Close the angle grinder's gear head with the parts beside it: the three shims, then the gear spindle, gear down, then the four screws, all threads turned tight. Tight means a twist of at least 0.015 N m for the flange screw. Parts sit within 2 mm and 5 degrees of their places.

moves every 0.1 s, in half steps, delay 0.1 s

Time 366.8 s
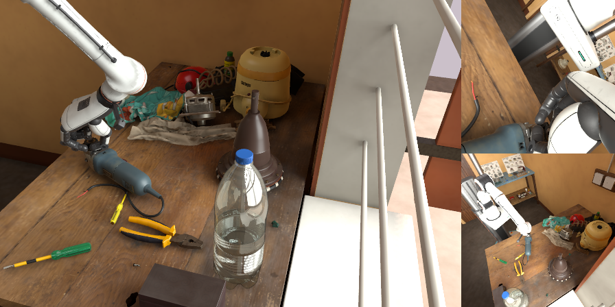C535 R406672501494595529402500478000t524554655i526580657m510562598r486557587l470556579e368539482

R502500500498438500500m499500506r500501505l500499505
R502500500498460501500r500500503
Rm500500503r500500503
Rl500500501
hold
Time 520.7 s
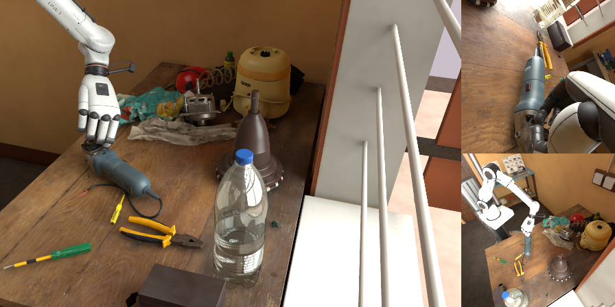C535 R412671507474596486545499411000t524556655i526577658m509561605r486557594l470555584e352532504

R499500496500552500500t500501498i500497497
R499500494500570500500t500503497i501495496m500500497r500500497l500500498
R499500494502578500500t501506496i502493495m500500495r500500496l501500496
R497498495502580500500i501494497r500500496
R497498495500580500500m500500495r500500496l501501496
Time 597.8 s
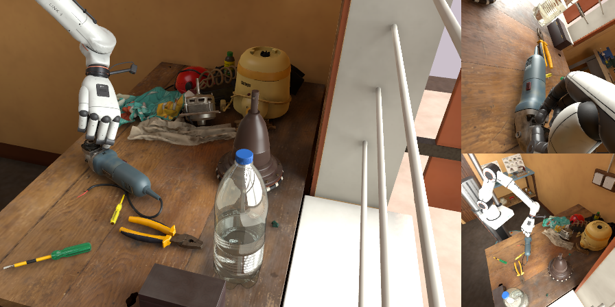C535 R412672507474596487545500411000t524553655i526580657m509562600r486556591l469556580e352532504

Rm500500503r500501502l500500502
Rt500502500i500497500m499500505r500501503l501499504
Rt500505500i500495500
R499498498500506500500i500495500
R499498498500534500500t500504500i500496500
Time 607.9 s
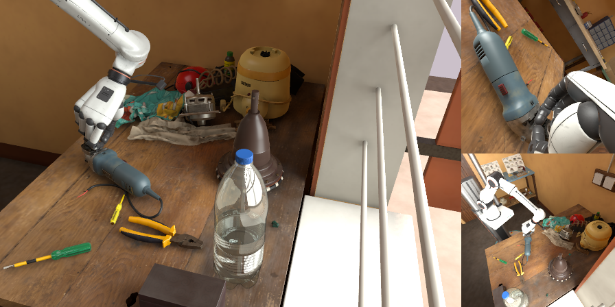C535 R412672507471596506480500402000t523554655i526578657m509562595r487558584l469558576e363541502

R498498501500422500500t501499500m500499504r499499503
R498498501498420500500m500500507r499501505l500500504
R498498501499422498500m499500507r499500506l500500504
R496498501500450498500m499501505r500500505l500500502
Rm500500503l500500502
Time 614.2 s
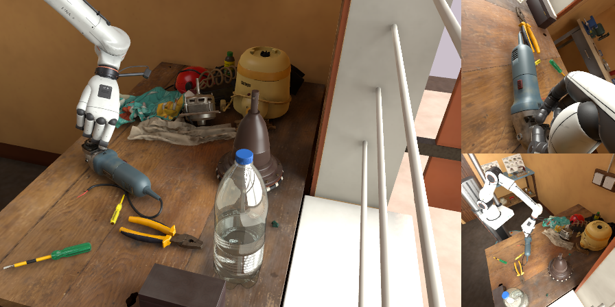C535 R412672507472595491532500405000t523553655i526580657m509562597r486558585l469557577e354534504

R496496499500482498500m500499505l501497505
R500498500m499500503r500501505
Rm499501502r500500503l500501502
Rt501503500i500498500m500501502r500500503l500501502
R499498498500502500500t500505500i500495500
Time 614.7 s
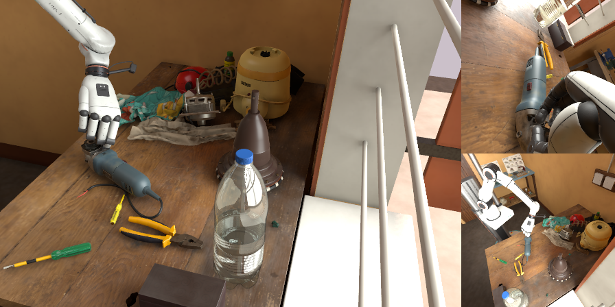C535 R412672507474596487545500411000t524554655i526580657m509562604r486557593l470555583e352532504

R499498496500506500500t500505500
R499498496500532500500t500500499i500499499
R499500496498562500500t501502497i501498497m500500499r500501498l501501499
R499500496500576500500t501504497i501495497m500499495r500500496l501501496
R497500495500580500500t501505497r500500496
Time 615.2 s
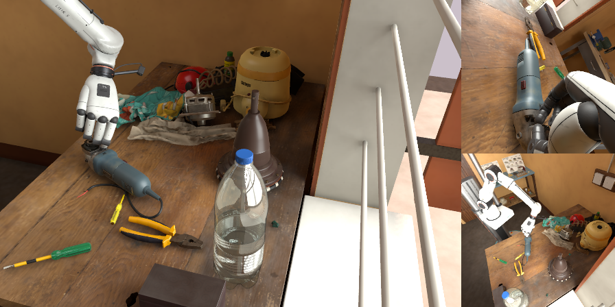C535 R412672507472596495515499401000t524556654i527578656m509562604r486557593l470556584e359538504

R497500495500580500500m500500495r500500496l501501496
R497500495502574500500t501504498i501497498m500500495r500500496l501501497
R497500495501550502500r500500496l500501497
R499500498501518502500i500497499m500500496r499501496l500500497
Rm500500496r499501496l500501497
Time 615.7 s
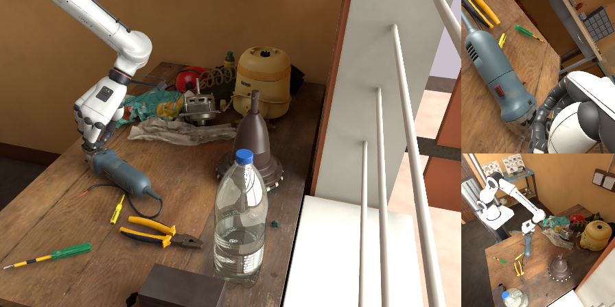C535 R412672507474596512456499410000t525558653i527575655m509561596r486557586l470557577e366543499

Rm500500496r500501496l500501497
Rm500500497
Rt500502499i500499499m500500501r500500501l501499501
R499500498500494500500t500498501i500502501m499500507r500500505l501498505
R498500500500472500500t499495502i499504502m499501513r499502508
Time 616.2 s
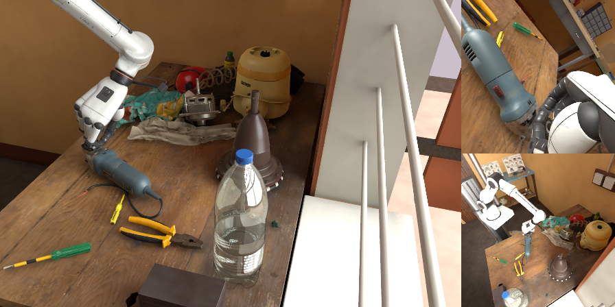C535 R412672507474596512457500410000t525558653i527576655m510561593r486558583l470558575e366543499

R498498501500446500500i499504502r500499509l500499508
R497498503500434500500t500495502m500501506l500499506
R498498501500430500500r500500503l500499503
R498498500500430498500t500499500r500500501l500500501
R498498501500434498500m500500501
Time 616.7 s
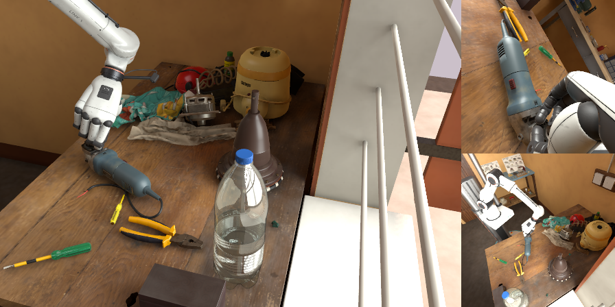C535 R411672507470595497509500400000t524553655i526580657m509562604r486557593l470555584e358537504

R498496501500456498500t500501500
Rt500501500
hold
hold
R499500498500512500500
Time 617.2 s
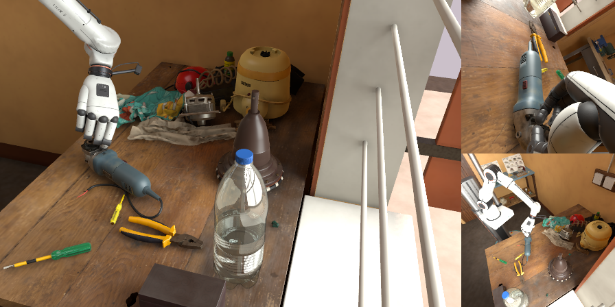C535 R411672507473596490534500406000t524553655i526580657m509561605r486557594l469556584e354534504

R499500498500524500500m499501501
R501500496500532500500i501500500
R501498496500534500500
R500498498500528500500
R500498498500520500500
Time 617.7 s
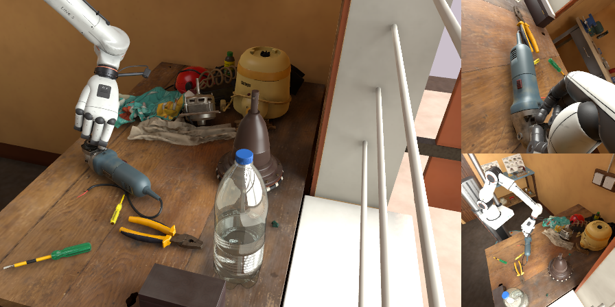C535 R412672507471596497510500401000t524553655i527581657m508562606r486557594l469556584e359538504

Rm501500500
hold
R498498500500500500500
hold
Rt500499500i499501500
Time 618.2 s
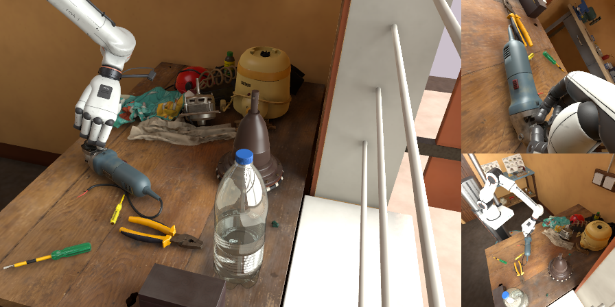C535 R412672507471596498504499400000t524553655i527581657m509562606r486557594l469556584e359538504

R497496497
R495494497
hold
R496498499
hold
hold
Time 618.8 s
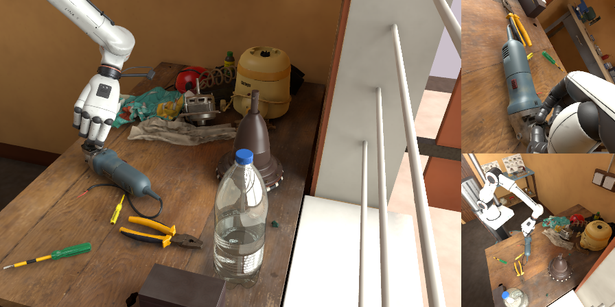C535 R411672507471596498504499400000t524552655i526581657m509562606r486557594l469556584e359538504

R499498498
hold
R499500498
R499502498
R499502498
R499500498502500500500
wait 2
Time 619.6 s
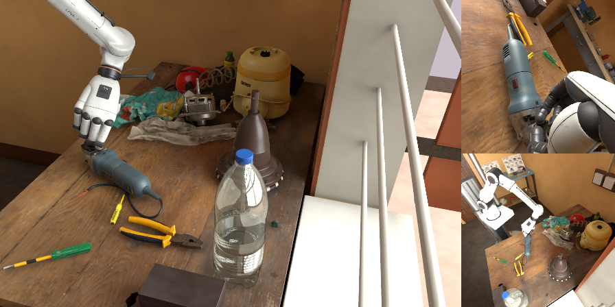C535 R411672507471596499504500400000t524552655i526581657m509562606r486557594l469556584e359538503

hold
Rt500505500i500494500
hold
Rt500505500i501494500
Rt500500499i500499499
Rt501502498i501497498m500500497r500500497l501500498
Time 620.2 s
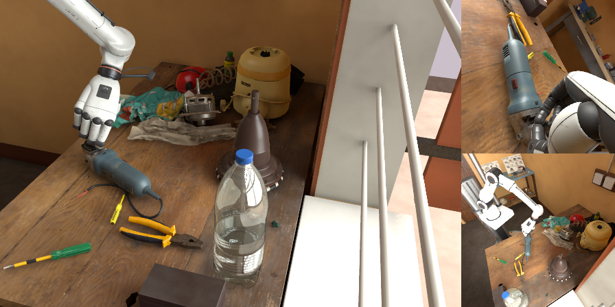C535 R411672507471596499504500400000t524556656i526577658m509562606r486557594l470556584e359538503

Rm500499495r500500496l501501496
Rt501503498r500500496
Rm500500495r500500496l500500496
Rm500500495r500500496l500500497
R500500498t501505498i501495498m500500496r500500496l500501497
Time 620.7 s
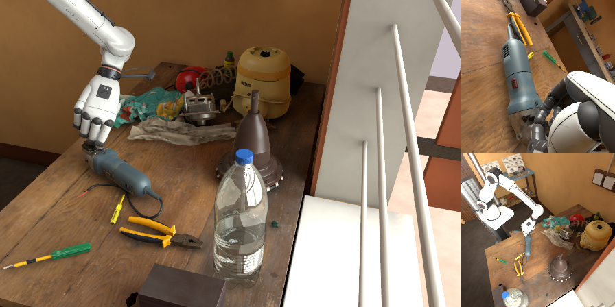C535 R411672507471596499504500400000t524556655i527577657m509562599r486557588l470556579e359538503

R502500499500502500500t501506497i501494497m500500496r500501496l501501497
R505500497500512500500m500500496r500501496l501501497
R503500497500528500500t501507497m500500496r499501496l500501497
R501500496500538500500m500501496r499501497l500501497
R501500496500542500500
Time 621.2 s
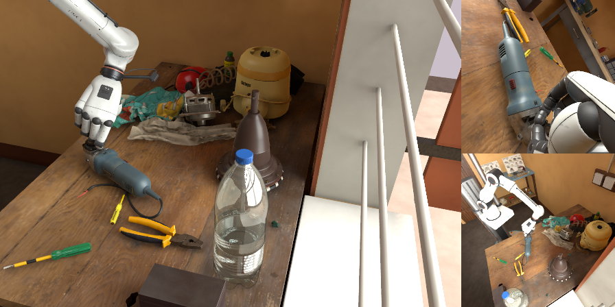C535 R412672507471596503490500401000t524556655i527577657m509562592r486558582l470558574e362540502

R501500496500542500500m500502498r500502498l500501499
R499500494500544500500
R499500496502534500500
R499500496502516500500r499502499
hold
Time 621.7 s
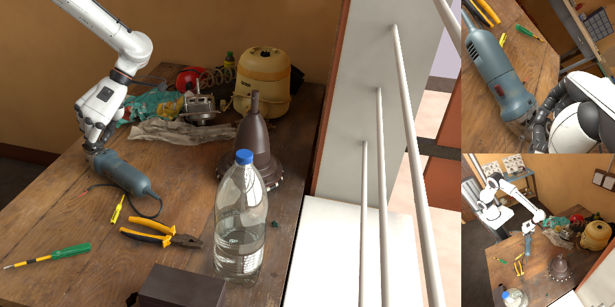C535 R412672507474596513457500410000t522556655i527576657m509564589r486560580l469559573e367543499

hold
hold
R499498498
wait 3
R499500498500498500500t502504498i500497499
R500500498500492500500t500501500i500499500
R500500498500470500500t500499500i500501500
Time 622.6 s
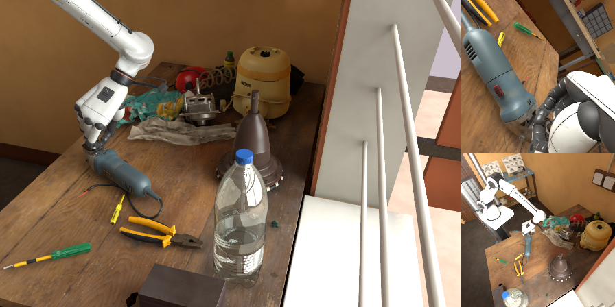C535 R412672507473596512459500409000t523555655i527576657m509564589r485561579l469559573e366543499

R500500500500446500500t500498500i500502500
R498498501500434500500t500497500i500503500
R498498501500430500500t500498500i499503500m500500502r500499501l500499501
R498498501500430498500i500502500r501499501
R498498501500434498500t501500500i500501500m500499504r501499502l500499502
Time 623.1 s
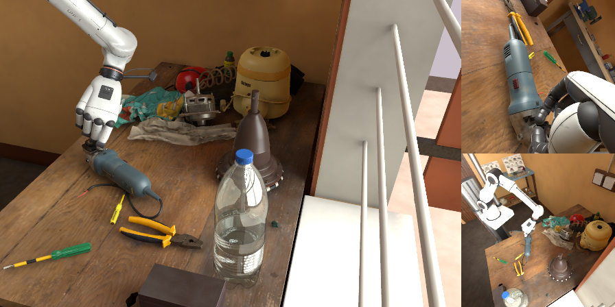C535 R412672507470595495517501401000t523553655i526580657m509564591r486560580l468559573e358537504

R498498501499460498500r500499502l500500502
R498498500r500499502l500500502
Rr499500502l501499501
hold
Rt501503500i500497500m499499512r500498511l502497509
Rt501505500i500495500
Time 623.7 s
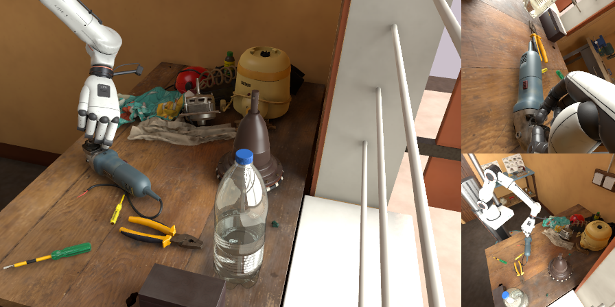C535 R412672507473596490534500406000t523553655i526580657m509563594r486559584l469557576e354534504

R499498498500506500500t501505500i500495500
R499498496500526500500t500501500i500499500
R497500495500548500500t501503497i501496497m500501499r500500499l500501499
R499500496502558500500t501507495i501493495m500500496r500500496l501500496
R499500498502558500500t502510494i502490494m500500495r500500496l501501496
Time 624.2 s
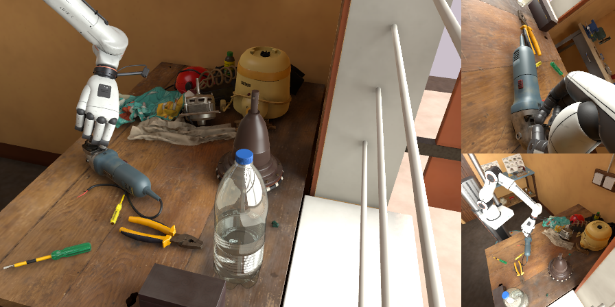C535 R412672507471596497510499400000t524556655i527577657m509562604r486557593l470556584e359538503

R497498495500558500500m500500495r500500496l501501496
R497498495500554500500m500500495r500500496l501501496
R499498498502534500500t502511494m500500496r500500496
Rm500500496r500501496l500501497
Rt503510495i501492496m500500496r500501496l500501497
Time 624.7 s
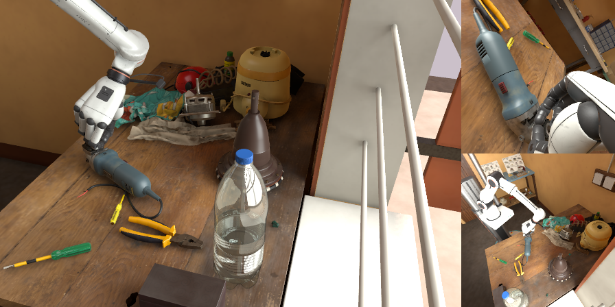C535 R412672507473596509468500405000t523555655i527577656m509562596r486557586l471557577e365542500

R499498498500500500500t502506497i500495498m500500496r500501496l500501497
Rt502505497i500496498m500500496r499501496l500501497
Rt501504498i500497499r500501498
R499500498500498500500t500502499i500499499m500500501r500500501l500500501
R498500500500494500500t500499500i501501500m500500503r500499502
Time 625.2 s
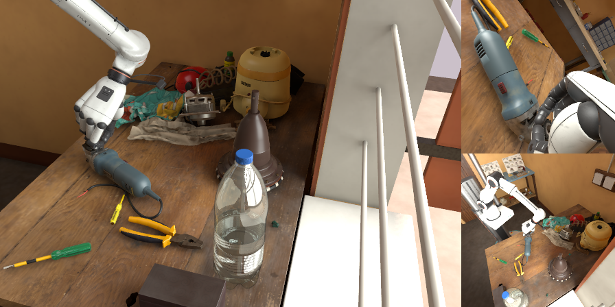C535 R412672507473596509468500405000t523555655i526576657m509562590r486558581l469558573e365542501

R500498500500476500500i500502500
R500498500500456500500t500497500i500502500r500500501
R498498500500448500500i500502500m500500501r500500501l501499501
R498498500500446500500i500502500m500500503r500500504l500499502
R498498501500446500500t501500500m500500507r500500506l500499502
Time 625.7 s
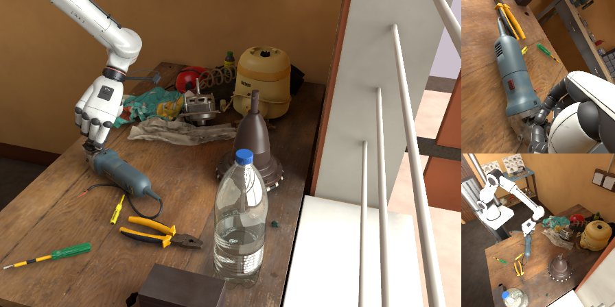C535 R412672507470596500501500400000t523553655i527579656m509562594r486557584l470557575e360538503

R498498501500448498500i499501500m500500507r500500506l500499502
R498498500500468498500m500500503r500500503l500500502
R498498500m500500502r500500502l501500502
Rm500500502l501500502
Rl500500502
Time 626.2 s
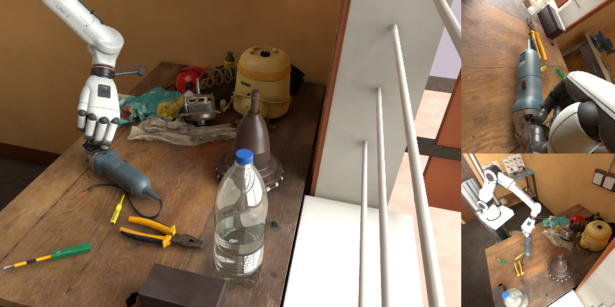C535 R412672507472596491531500405000t524553655i526581657m509561601r486557590l470557579e355535504

Rr499500501l500500502
Rt500503500i500497500m500500503r499500503l501499505
R499498498500502500500t500505500i500495500l501499504
R499498498500506500500t500505500
R499498498500524500500t500501500i500498500
R499498496500544500500t501502498i501497498m500501500r500500499
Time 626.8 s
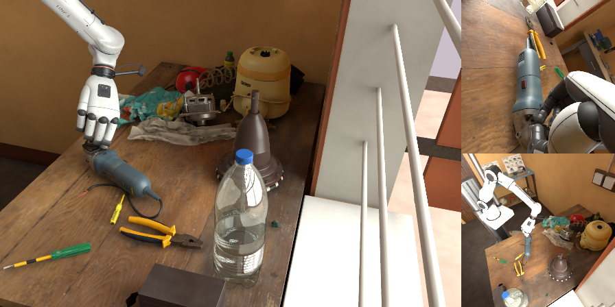C535 R412672507472596492526500404000t524557655i526578657m509561605r486557594l470556584e356536504

R499500496500554500500t501506496i501493496m500500496r500500496l500501497
R499500496500554500500t502510494i502490494m500500495l501500496
R499498496500554500500m500500495r500500496l501501496
R497498495500550500500m500500495r500500496l501501496
R499498498502530500500m500500496r500501496
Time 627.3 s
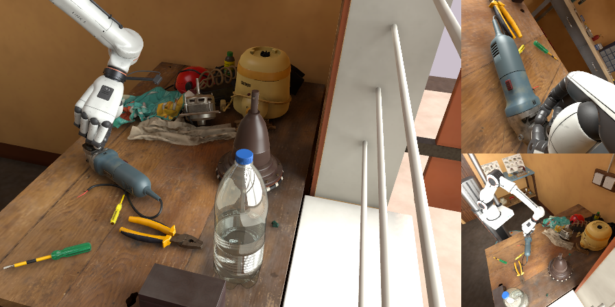C535 R412672507472596506476500403000t524556655i526577657m509562599r486557589l470557580e364542501

R499498498502512500500m500500496r500501496l500501497
Rt502509495i502492495m500500496r500501496l500501497
Rt502506497i501495498m500500496r500501496l500501497
R499500498500498500500t501504498i500497498
R500500498t500501499i500499499m500500501r500500501l500500501
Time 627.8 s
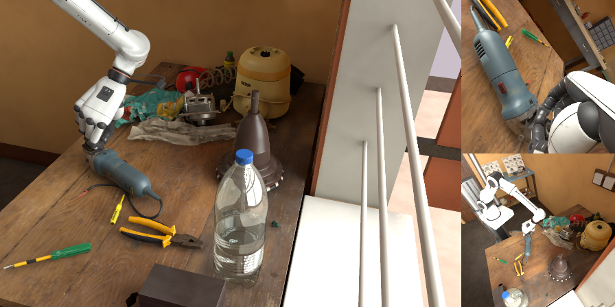C535 R412672507473596510467500406000t524556655i527577657m509562592r486558583l469558575e365542500

R500500498500494500500t500499500i500501500m500500503r500499503
R500498498500474500500
R498498500500456500500t500498500i499503500r500500501
R498498501500448500500m500500502r500500502l500499502
R498498501500446500500m500500503r500500503l501498503
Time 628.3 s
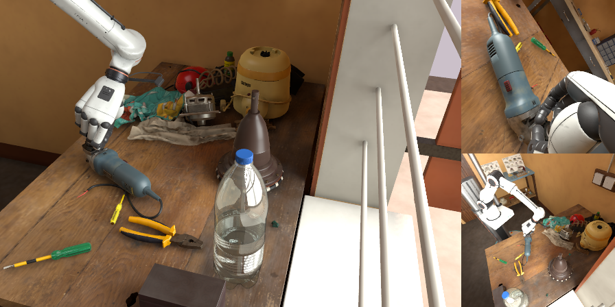C535 R412672507471596503490500400000t524554655i526579656m510562595r486557585l469558576e361539503

R498498501500444500500m500500506l501498504
R498496501500448498500m499500506r500500503l501498504
R498496500500468498500m499500503r500500503l500500502
Rm500500503r500500503l500500502
Rm500501503r500500503l500500502
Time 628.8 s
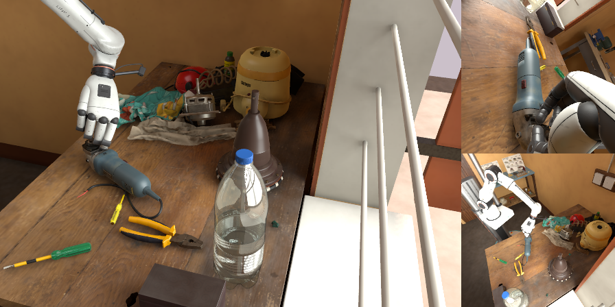C535 R412672507472596491531500405000t524554655i526581657m509561601r486557590l470556581e355535504

Rt501500500l500500502
Rt500503500i500497500m500501503r500500502l501500502
R499500498500502500500t500505500i500495500
R499500498500506500500t500505500
R499498498500526500500t501500500i500499500
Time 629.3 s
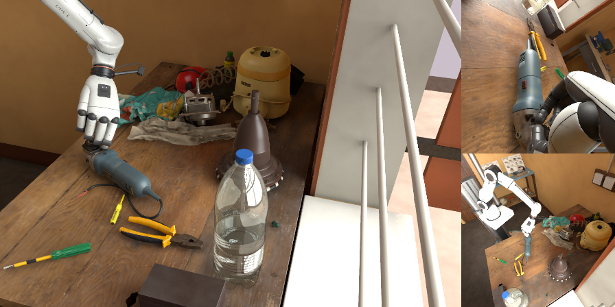C535 R412672507472596491530500405000t524556655i526578657m509562605r486557594l470555584e355535504

R499498496500544500500t501503497i501496497m499500498r500500499l500500499
R499500496500552500500t501507495i501493495m500499495r500500496l500500496
R499500496500556500500t502510494i502491494l501500496
R499498496500556500500i502491495m500500495r500500496l501501496
R499498496500552500500m500500495r500500496l501501496
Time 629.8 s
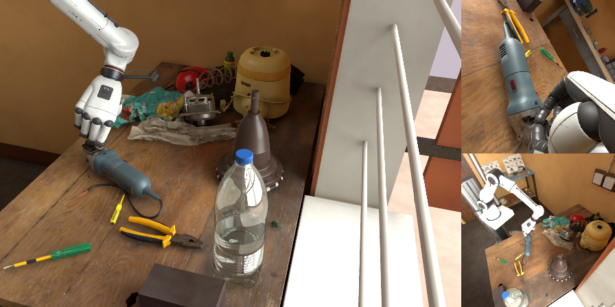C535 R412672507471596504486500401000t524556655i526577656m509561601r486557590l470556581e363541502

R499498498500532500500m500500496r499500496
R499498498502512500500m500500496r499501496l500501497
Rm500500496r500501496l500501497
Rm500500496r500501496l500501497
Rm500501496r500501497l500501497
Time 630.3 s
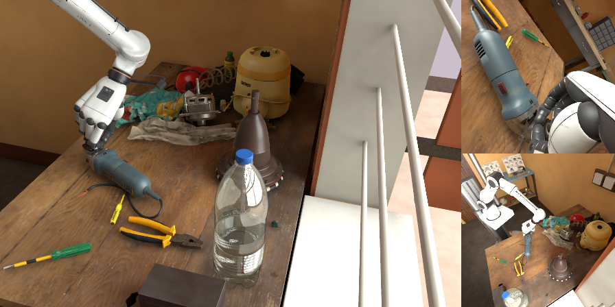C535 R412672507472596510467500406000t524556655i527577656m509561593r486558583l470558575e365542500

Rt502508496i501493497m500501498
R500498498500498500500t500503499i500498499m500500501r500500501l500500501
R500498498500494500500t500499500i500501500m500499503
R500498498500474500500t500498500i500502500
R498498500500456500500i500502500m500500501r500500501
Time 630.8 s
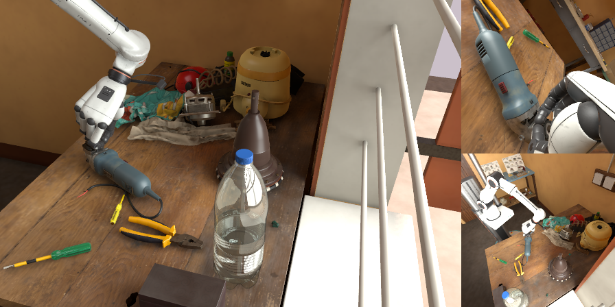C535 R412672507472596508472500404000t523555655i527577656m509561593r486558583l469558574e364542501

R498498501500446500500m500500503r500499503l500499502
R498498501500444500500i500501500m500500507r500500505l501497504
R498498501500444498500m500500504r500500505l501498505
R498498500500448498500t501499500m500500503r500500506l501498504
R498498500499468498500i499501500m500500503r499500505l500500502
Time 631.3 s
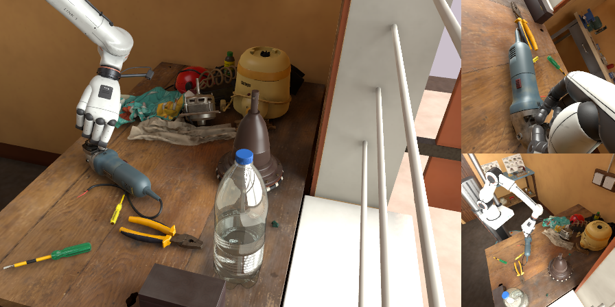C535 R412672507471596494523501403000t524554655i527580656m509561599r486557588l470555579e356535504

Rl500500503
R498498500500500500500m499500503r500500502
Rm499500503l501500503
Rm500500503r500500501
R499498498t500503500i500497500m500501503
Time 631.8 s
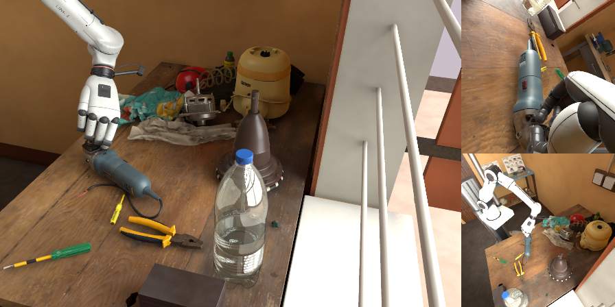C535 R412672507472596491531500405000t524553655i526581657m509561604r486557593l470555584e355535504

Rt500505500i501495500
R499498498500506500500i501495500
R499498498500526500500t500500499i501495500
R499498496500544498500t500502498i500498498m500500499r500500499
R499500496500552500500t501506496i501494496m500500496r500500496l500501497
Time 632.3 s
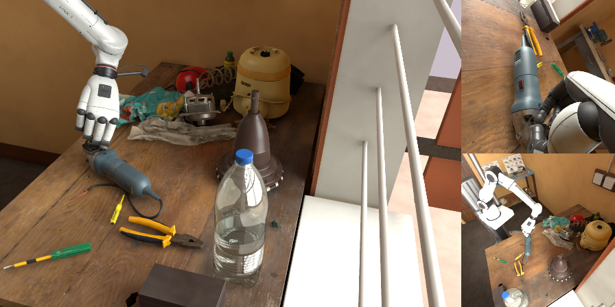C535 R412672507471596496513500401000t524555655i527577657m509562605r486557594l470555584e358537504

R499498496500556500500t502511494i502492494m500499495l501500496
R499498496500556500500m500500495r500500496l501501496
R499498496500552500500t502511495i501491495m500500495r500500496l501501496
R499498498502532500500m500500496r500500496
R499498498502510500500m500500496r500501496l500501497
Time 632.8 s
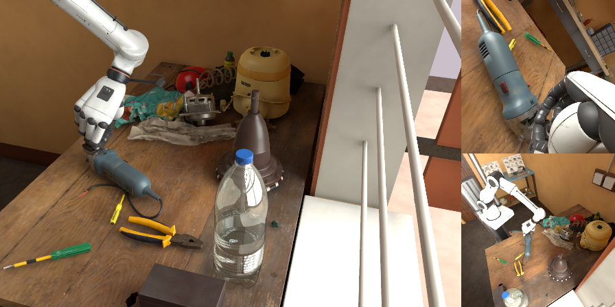C535 R412672507473596509468500405000t523556655i526577656m509561597r486557587l470557578e365542501

Rt503511494m500500496r500501496l500501497
Rm500500496r500501496l500501497
Rt502509496i501493497
Rt501503499i501498499m500500501r500500501l500500501
R499498498500494500500t500499500i500501500m500500503r500500503
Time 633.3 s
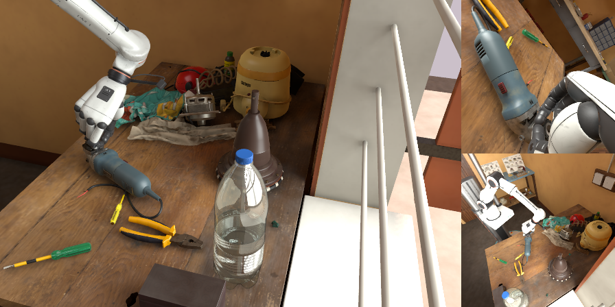C535 R412672507473596509468500405000t523556655i526577657m509561593r486558583l469558575e365542501

R500500498500474500500t500498500i500502500
R500500500500454500500t500497500i499502500r500500501
R498498501500446500500i499502500
R498496501500444500500i500501500
R498498501500442500500i500501500m500500503r500500503l500499502
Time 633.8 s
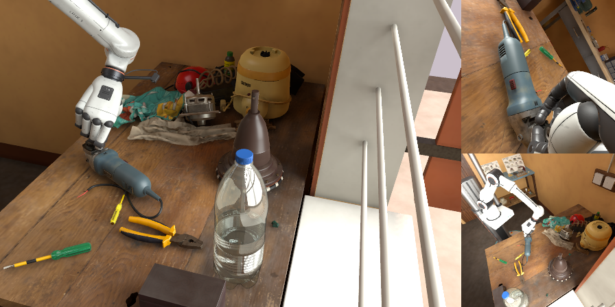C535 R412672507470595498507500400000t523553655i526579657m509561595r486558585l469558576e359538503

R500498502500446498500t501500500m500498505
R498498500500468498500m500498505l500499502
Rm500500503r499500503l500500502
Rm500501503l501500502
Rr500500503l501500502
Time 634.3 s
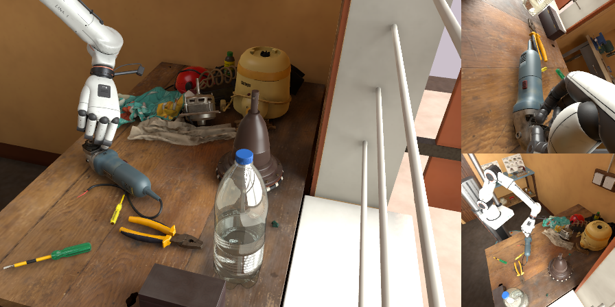C535 R412672507472596491532500405000t524553655i526580657m509560601r486558590l469557580e355535504

Rm500501502r500500503l500500502
Rm499501502l500500502
Rt500503500i500497500m499501503r500499502l501499504
Rt500505500i500495500
R499498498500506500500t500505500i500495500
R499498498500526500500t500501499i500498499
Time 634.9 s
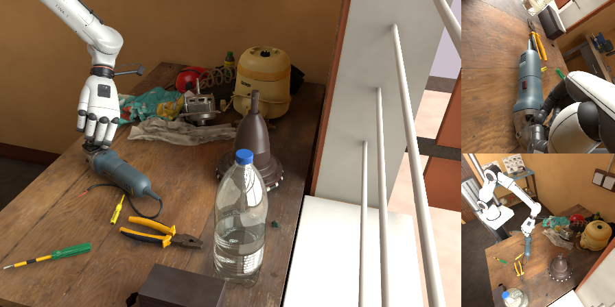C535 R412672507472596491530500405000t524556656i526578658m509561605r486557594l470556585e355535504

R499498496500546500500t501504497i501496497m500501499r500501498l500500498
R499500496500554500500t502507495i502492495m500500496r500500496l500500496
R499500496500556500500t502510494i502490494m500500495r500500496l501500496
R499498496500558500500m500500495r500500496l501501496
R499498496500554500500t502511494m500500495r500500496l501501496
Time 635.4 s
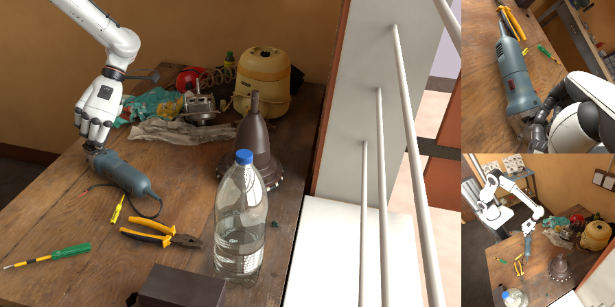C535 R412672507472596505481500402000t524556655i526577656m509561600r486557589l470556580e363541502

R499498498500532500500m500500496r500501496
Ri502491495m500500496r500501496l500501497
Rm500500496r500501496l500501497
Rm500500496r499501496l500501497
Rt502509496i501493497
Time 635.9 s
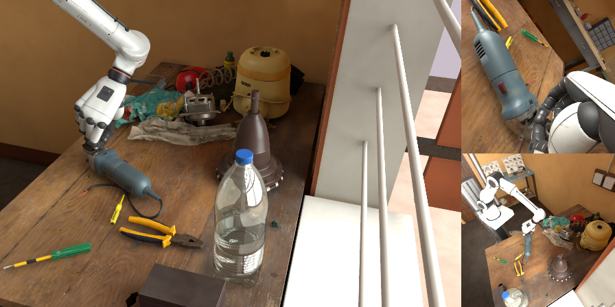C535 R412672507473596509467499405000t524556655i527577656m509561593r486558582l470558575e365542501

Rt500503499i500498499m500500501r500500501l500500501
Rt500499500i500501500m500500503r501499503
Rt500498500i500502500
Rt500497500i500503500r500500501
Rt500497500i499503500m500500503r500500503l500500502
